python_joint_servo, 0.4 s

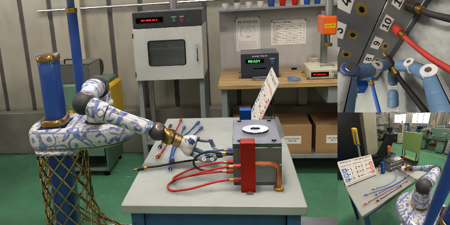R joints 95 87 68 93 -140 5 -127, 588 -411 887, 90 -10 -43, -43 4 -90, 9, tips 0 -17 143, 10 4 143, -10 4 143. Torso joints 556. Base. Camera 491 -2096 1525, -4 97 -26, 100 3 -6
arm.servo_j([1.654, 1.524, 1.180, 1.632, -2.452, 0.086, -2.216])
arm.gripper.move(0.009)
arm.move_thumb(0.000, -0.017, 0.143)
arm.move_index(0.010, 0.004, 0.143)
arm.move_middle(-0.010, 0.004, 0.143)
torso.move(0.556)
base.move(0.000, 0.000, 0.000)

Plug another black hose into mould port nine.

arm.servo_j([1.645, 1.540, 1.181, 1.618, -2.460, 0.091, -2.217])
arm.gripper.move(0.007)
arm.move_thumb(0.000, -0.011, 0.140)
arm.move_index(-0.012, -0.002, 0.129)
arm.move_middle(0.012, -0.002, 0.129)
